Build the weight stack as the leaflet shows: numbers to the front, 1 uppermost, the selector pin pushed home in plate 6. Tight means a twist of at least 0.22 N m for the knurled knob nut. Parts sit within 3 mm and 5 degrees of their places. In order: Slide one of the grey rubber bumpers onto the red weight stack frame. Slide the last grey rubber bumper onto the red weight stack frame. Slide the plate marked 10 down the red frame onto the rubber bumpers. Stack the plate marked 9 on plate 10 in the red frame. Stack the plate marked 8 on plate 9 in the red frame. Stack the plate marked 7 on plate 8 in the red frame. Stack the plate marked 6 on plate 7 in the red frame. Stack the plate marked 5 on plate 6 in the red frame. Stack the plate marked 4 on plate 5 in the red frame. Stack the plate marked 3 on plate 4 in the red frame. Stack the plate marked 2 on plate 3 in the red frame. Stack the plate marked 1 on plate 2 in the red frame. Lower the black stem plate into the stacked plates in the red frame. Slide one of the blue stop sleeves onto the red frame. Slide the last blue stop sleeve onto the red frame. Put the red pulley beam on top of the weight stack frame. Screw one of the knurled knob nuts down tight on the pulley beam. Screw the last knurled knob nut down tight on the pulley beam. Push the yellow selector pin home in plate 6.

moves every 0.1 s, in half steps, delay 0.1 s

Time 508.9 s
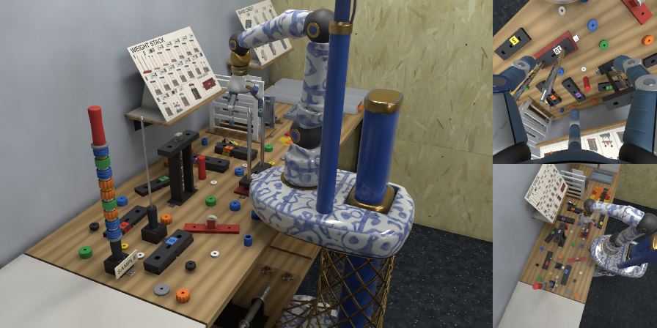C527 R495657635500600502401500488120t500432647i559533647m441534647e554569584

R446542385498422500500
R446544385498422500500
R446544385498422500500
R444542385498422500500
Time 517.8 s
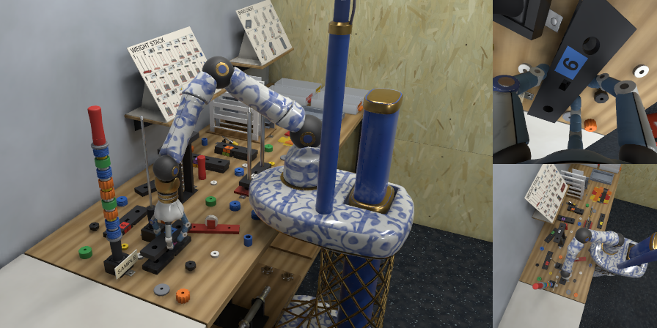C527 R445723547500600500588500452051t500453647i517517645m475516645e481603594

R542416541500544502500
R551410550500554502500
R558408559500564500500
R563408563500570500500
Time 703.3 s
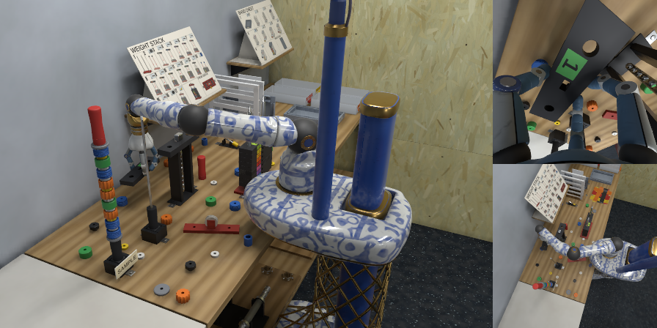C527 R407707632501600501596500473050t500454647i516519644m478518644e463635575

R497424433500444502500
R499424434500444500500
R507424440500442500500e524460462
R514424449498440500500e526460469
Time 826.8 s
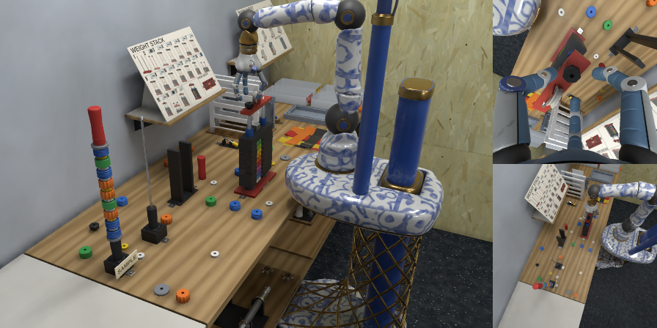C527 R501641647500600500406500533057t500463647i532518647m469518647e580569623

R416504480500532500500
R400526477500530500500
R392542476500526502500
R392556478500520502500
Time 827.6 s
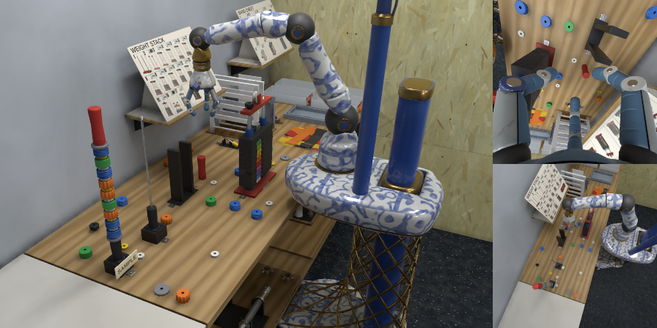C527 R461656639501600500422501563058t500463647i532518647m469519647e542578622

R419558489500516502500
R438544493500512504500
R456530493500508504500
R478516498500504502500
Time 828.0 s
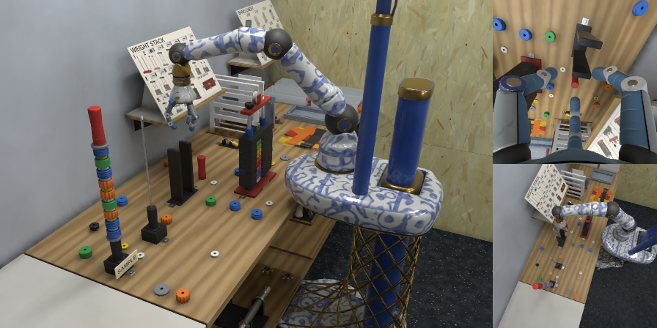C527 R445667637501600500430501571058t500463647i532518647m469519647e525590621

hold
hold
hold
hold
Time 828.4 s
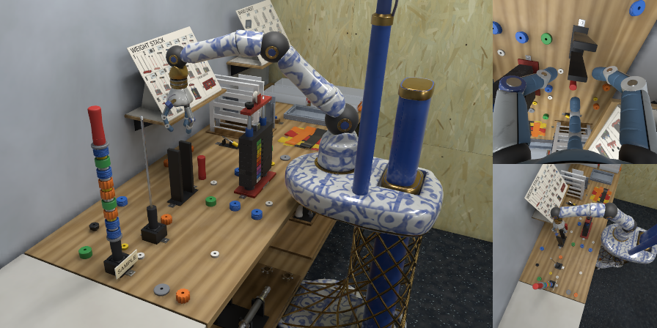C527 R444669637500600500431500572058t500463647i532518647m469519647e523592622

hold
B502506500
B505515500
B509527500
B513537500
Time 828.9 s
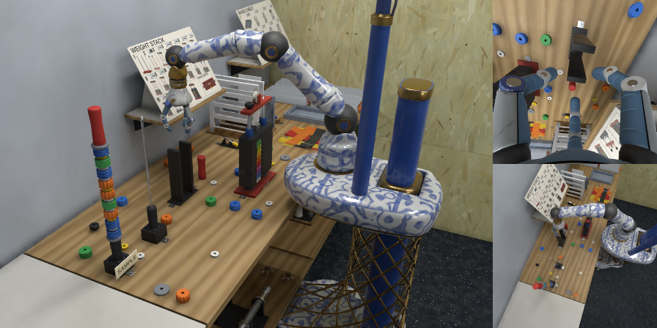C527 R442668635500600500431500572058t500463647i532518647m469519647e521592619

B516546500
B519552500
B520557501
B521561501
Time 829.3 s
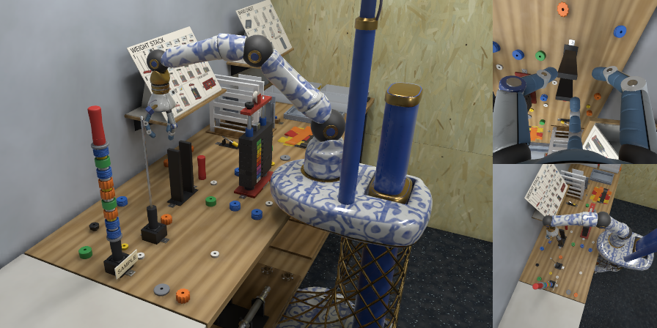C527 R430669623500600500431500572058t500463647i532518647m469519647e507592606

B521562500
B522561500
B520557500
B518551501
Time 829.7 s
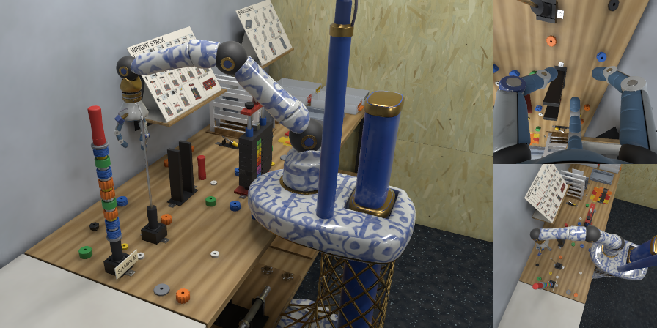C527 R408669602500600500430500572058t500463647i532518647m469519647e487592586

B515544500
B513535500
B509525500
R502498502 B505514500
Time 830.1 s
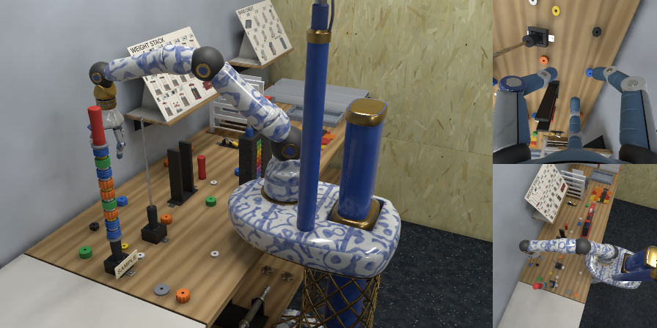C527 R394669587500600500430500572058t500463647i532518647m469519647e473592572

hold
hold
hold
hold
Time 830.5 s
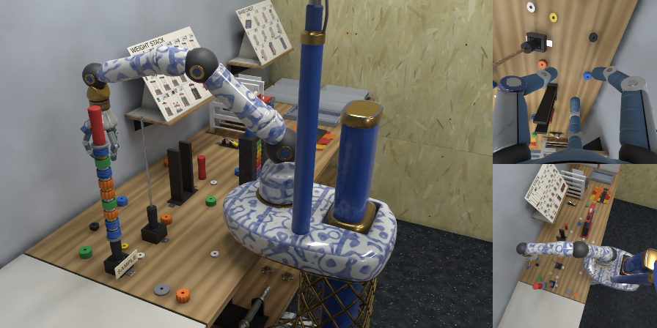C527 R391669585500600500430500572058t500463647i532518647m469519647e470592569

hold
hold
hold
R502502500
R504510498500500496500
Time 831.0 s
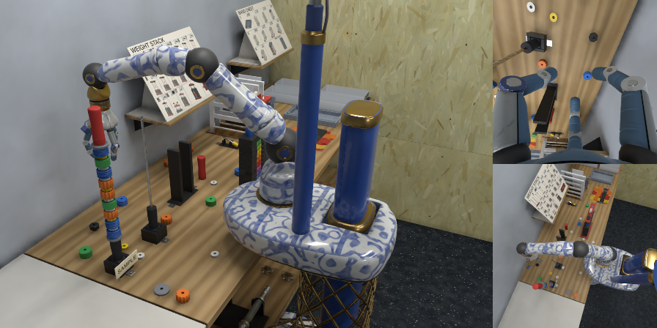C527 R391669585500600500430500572058t500463647i532518647m469519647e470592569

R506518497501500492500e492508515
R509526495501498490500e491510527
R513530495499498490500e492512535
R515532494499498488500e492514539
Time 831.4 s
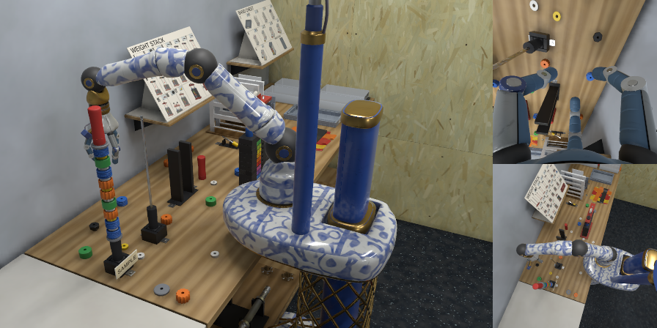C527 R392672584505600500430503571058t500463647i532518647m469519647e469594572

R511526491501498490500e491514545
R507518493501496492500e494514550
R504508496e498516554
R498496498500498502500e502514557
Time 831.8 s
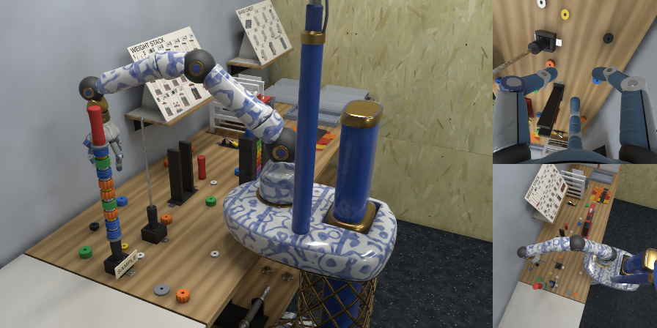C527 R395678582512599501429508570058t500463647i532518647m469519647e467597581

R494486501499500506500e506512555
R489476505499502510500e508510551
R487470509499504512500e511510547
R487468509499504512500e511508542
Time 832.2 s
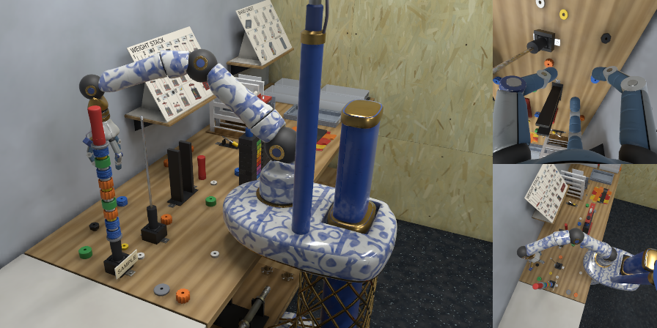C527 R394675582508600501429506570058t500463647i532518647m469519647e469599593

R489470509499504510500e510506533
R493476507499502508500e507504523
R495488506e505504513
R498496502500500502500
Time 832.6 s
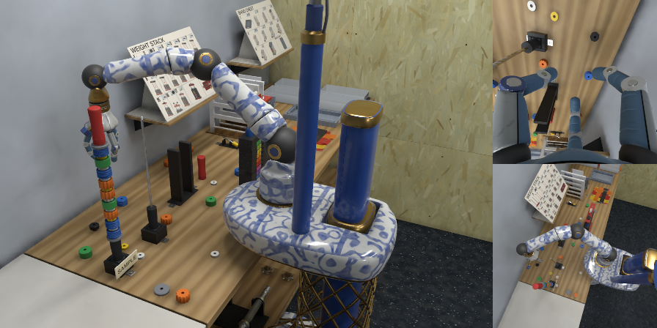C527 R391669584501600500430501572058t500463647i532518647m469519647e471600600

hold
hold
R494520499500502500500
R482544498500506500500
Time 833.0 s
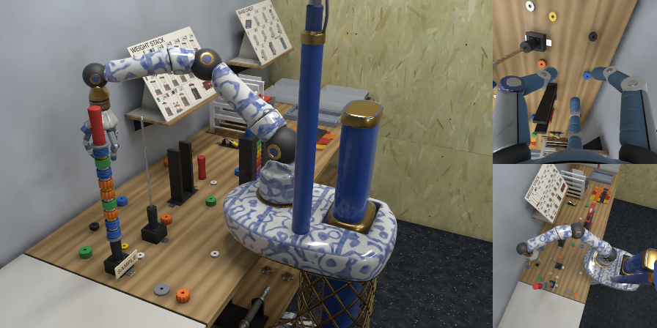C527 R391669585500600500430500572058t500463647i532518647m469519647e471601600

R468574494500508500500
R460596494500510500500
R455612493500512500500
R451620492500512502500e447582490
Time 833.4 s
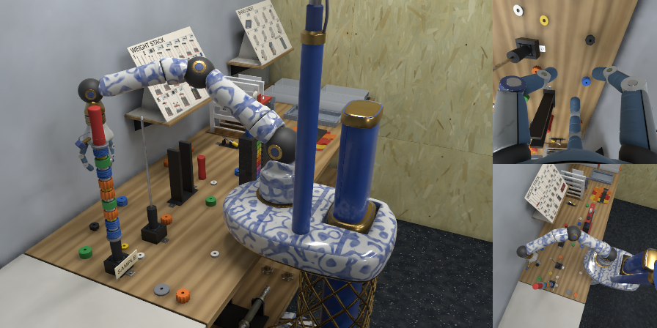C527 R385683584501600500434501575058t500463647i532518647m469519647e464608599

R451624492500512502500
R455622493500512502500
R462612494502510502500
R472598495502506502500
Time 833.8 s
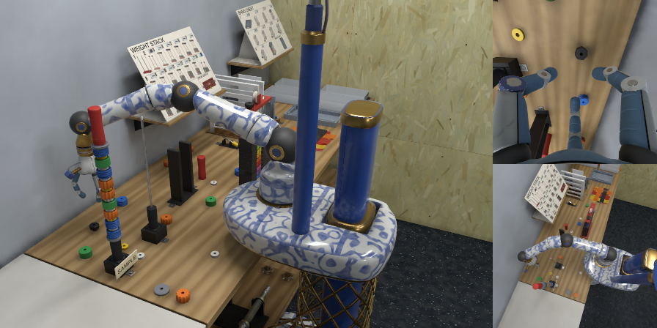C527 R375709582501600499441501581058t500463647i532518647m469519647e453627595

R484572498
R494546499500502502500
R498522500
hold
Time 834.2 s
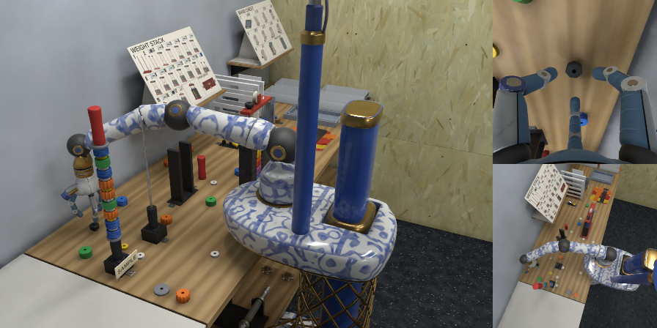C527 R372724582501600500444501583058t500463647i532518647m469519647e449638591

hold
hold
R500504500t500502500i499499500m501499500
R500514500t500507498i491495497m509494497
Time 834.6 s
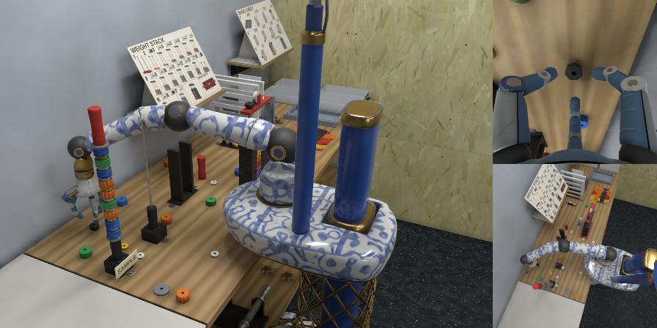C527 R372726581500600500444500583058t500463647i532518647m469519647e449639591

R502524498t500502500i498499500m503498500
R502530498t500504500i495497499m505497499
R502534498t500511497i487492495m514492495
R500532498t500502500i498499500m502499500
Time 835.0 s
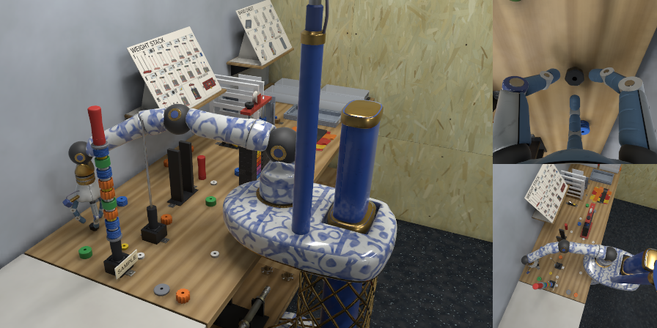C527 R372731581500600500444500583045t500468646i526515646m475515646e448641591

R500524500t500497501i505503502m495503502
R500516500m491505503
R500508500
hold
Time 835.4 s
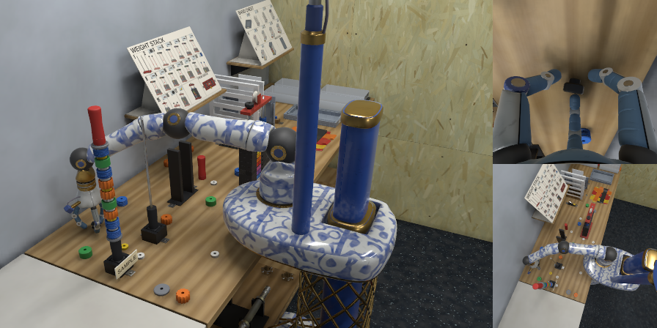C527 R372736581500600500444500583047t500469646i527516646m473515647e448645591

hold
hold
Rt500502500i498499500m502499500
Rt500507500i493496500m507496500
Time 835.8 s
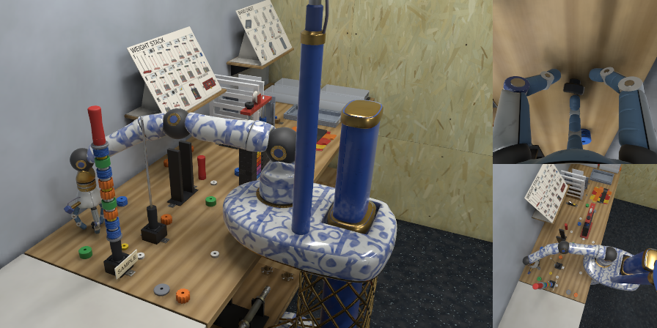C527 R372736581500600500444500583048t500468646i528516647m472516647e448645591

Rt500511500i490494500m510494500
Rt500511500i490494500m511494500
Rt500501500i498499499m502499499
Rt500501498i496498497m504497497
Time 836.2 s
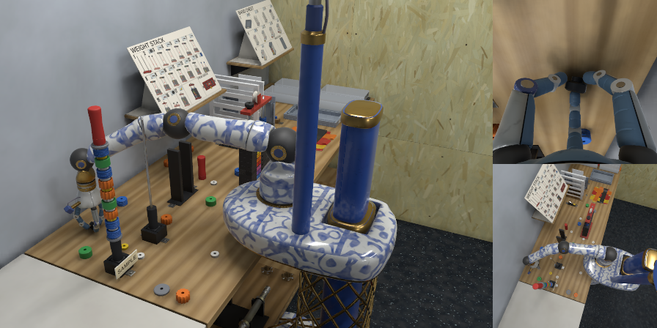C527 R372736581500600500444500583027t500479647i519511647m481511647e448645591

Rt500505497i493496496m508495495
Rt500506498m507496497
Rt500506499i493496498m506497498
Rt500506498i492495497m508496497
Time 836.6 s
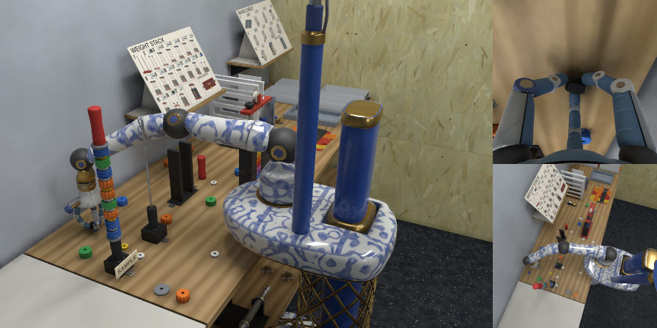C527 R372736581500600500444500583024t500479645i517510645m484509645e448645591

Rt500508497i490494496m509495496
hold
Rt500507497
Rt500508497m510495495
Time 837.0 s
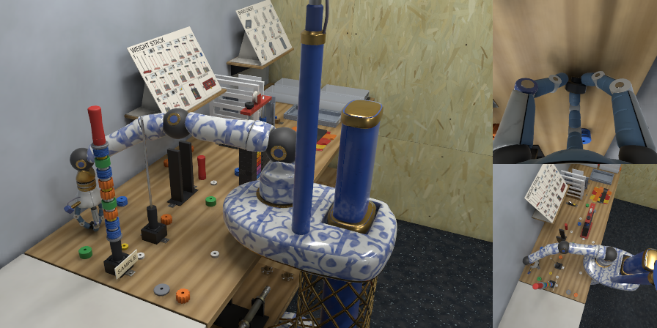C527 R372736581500600500444500583023t500480646i517510645m484509645e448645591

Rt500509496i489493494m512494494
Rt500510495i487492493m513493493
Rt500511496i486491493m514492493
Rt500510496
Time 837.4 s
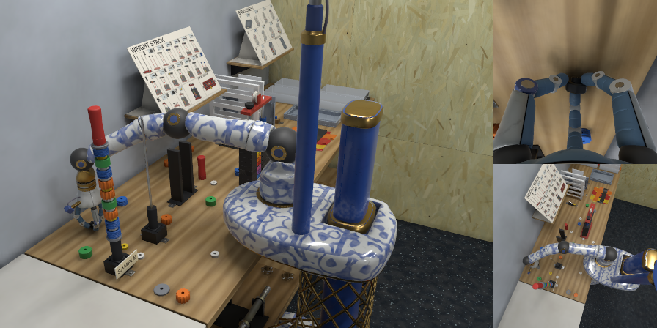C527 R372736581500600500444500583022t500481645i516510645m485509645e448645591

hold
hold
R500490500e503496506
R502474500e507484511
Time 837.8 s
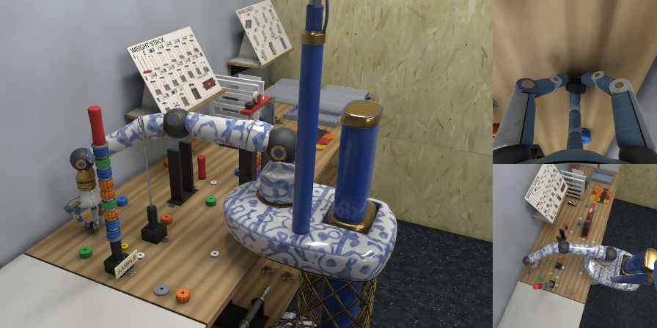C527 R372736581500600500444500583021t500481645i517509645m485509645e448645591

R506450505t500508496i488493494m509495495e512464515
R513428506t500506497i490494495m505497497
R525410509
R537400512t500507497m506497497
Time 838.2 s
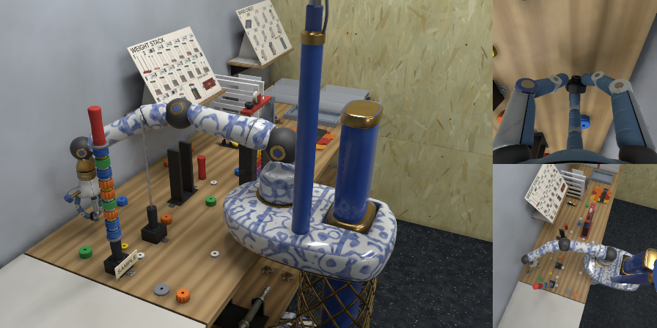C527 R374724582500600500444500583020t500481645i516510645m487507644e450637594

R548394517t500508497i488492494m508497497
R556390520t500510496i487491492m509496496e554408536
R560390523i486490492m510495495e561414533
R562390523500498498500e564418525
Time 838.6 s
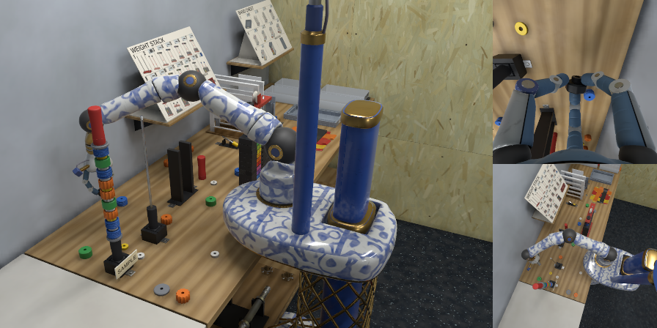C527 R384702586499600500444500583019t500481645i516510645m487508644e459617601

R562390523e566422518
R562390523e567428512
R560390525e568434506
R560392523e568440500
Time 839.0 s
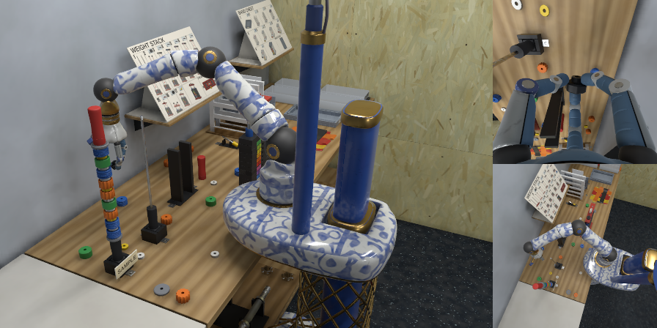C527 R397678590499600500444499583019t500481645i516509645m487508644e474600605

R556398520e563448497
R550408520
R536430516
R525452509
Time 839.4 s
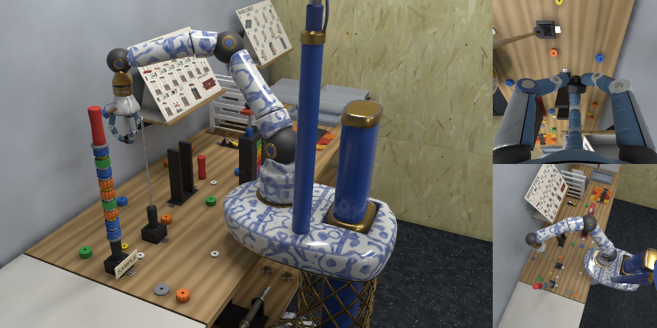C527 R407660594499600500444499583019t500481645i516509645m487508644e488588604

R513476506
Rt501506497i491492494m504498498
hold
hold
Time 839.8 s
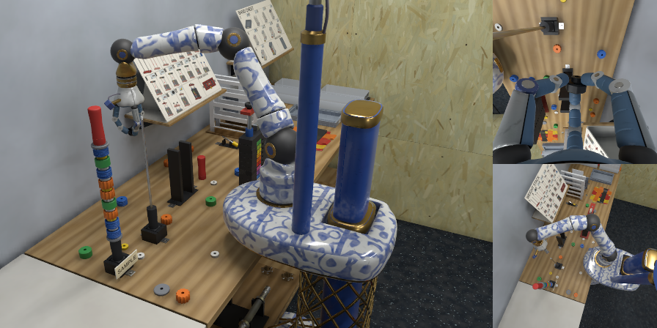C527 R410654596500600500444500583019t500481645i516509645m487508644e492586603

B500499500
B499496500
B498491500
B496486500
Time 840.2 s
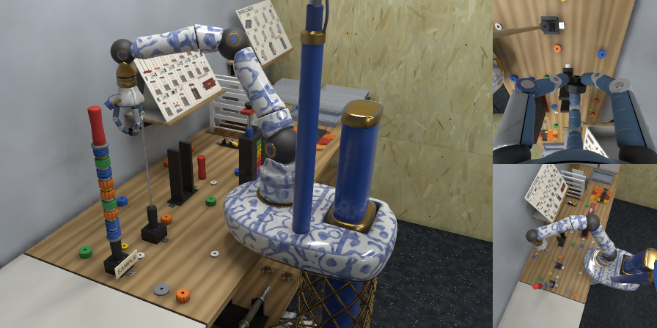C527 R410654596500600500444500583020t500481645i517509645m487508644e492586603

Rm503499499 B495482500
B494478500
B493474500
B492470500
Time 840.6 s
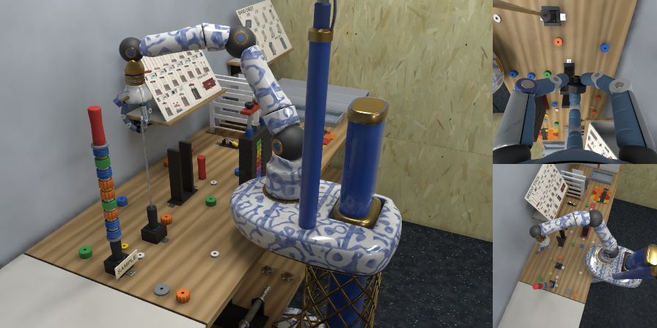C527 R416654603500600500444500583020t500481645i516509645m487508645e497586609

B491465500
Rt501504499i491497496m506497497 B490462501
Rt501504499i491498496m506496497 B489459501
Rt501504499 B488456500
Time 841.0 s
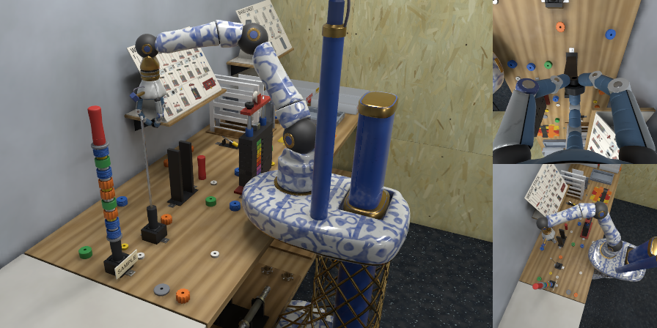C527 R426654615500600500443500582017t500483644i515506644m485508645e506586620

B487453500
Rm507497497 B487451500
Ri492498497 B487448500
B486447500
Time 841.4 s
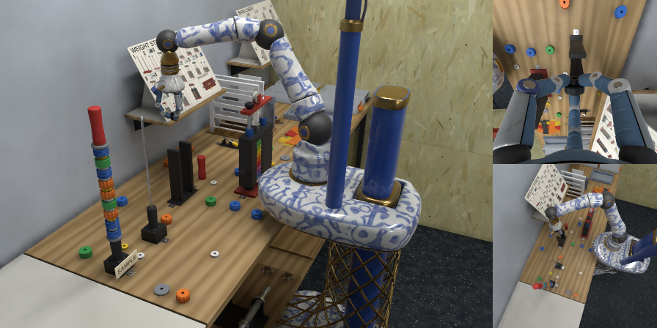C527 R440654630500600500443500582017t500483645i514506644m485508645e520586635

Rt501504498 B485445500
Rt501503498m508496496 B485445501
Rt501503498 B485444501
Rt501503499i492498497 B485444500
